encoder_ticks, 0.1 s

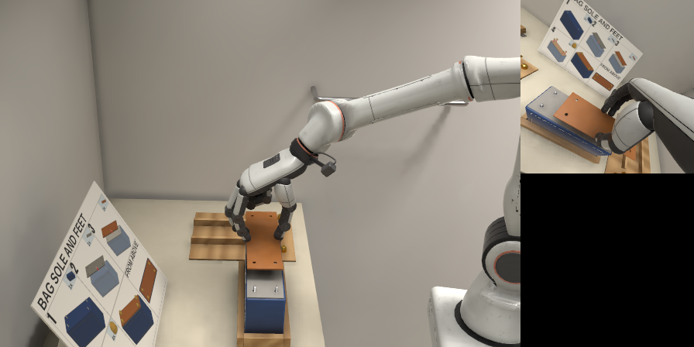R joints 13 -4 121 18 36 -52, 576 -48 164, 1 0 -100, 99 17 1, 51, tips 20 29 177, 33 99 178, 9 103 178, -15 61 80, -31 59 72. Torso joints 435. Base. Camera 431 1058 862, 12 -89 -45, -99 -16 4
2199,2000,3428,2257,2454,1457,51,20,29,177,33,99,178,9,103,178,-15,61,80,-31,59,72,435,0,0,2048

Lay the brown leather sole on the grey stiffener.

2178,1989,3442,2244,2440,1491,36,22,44,174,32,95,177,9,95,175,-15,61,79,-31,59,72,435,0,0,2048
